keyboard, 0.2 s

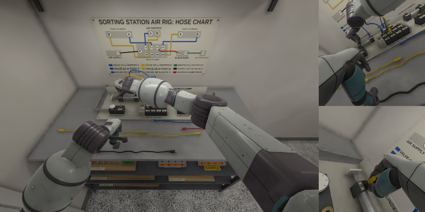R -278 596 737, -10 93 36, -64 -33 69, 4, tips 22 55 151, 30 77 155, 9 80 154. L -209 577 348, 0 100 5, 10 5 -99, 35, tips 23 -20 140, 23 -96 142, 9 -54 93. Base. Head 0 45. Camera 665, 0 71 71, 100 0 0

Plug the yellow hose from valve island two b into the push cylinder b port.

R> r1 thumb -1 -2 1 index 0 3 1 middle 0 1 -1
